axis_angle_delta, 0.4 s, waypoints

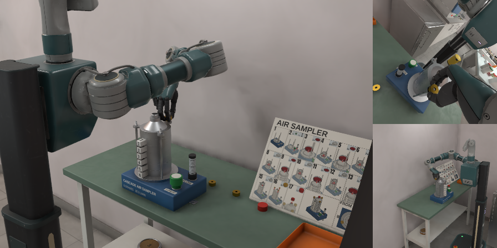R 484 -49 259, 1 0 -100, -99 -11 -1, 19, tips 18 29 124, 23 62 125, 6 64 125, -10 43 56, -22 42 51. Base. Camera -692 -896 772, 78 51 -35, 55 -84 -1

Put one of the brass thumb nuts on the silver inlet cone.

position: -0.4 0.3 -0.1; rotation: 0.02 0.00 -1.00 49.2; gripper: 0.4; thumb: -0.3 1.9 -0.7; index: 0.0 -0.2 -0.1; middle: 0.0 -0.6 -0.2; ring: 0.0 0.0 0.0; little: 0.0 0.0 0.0
base: 0.0 0.0 0.0
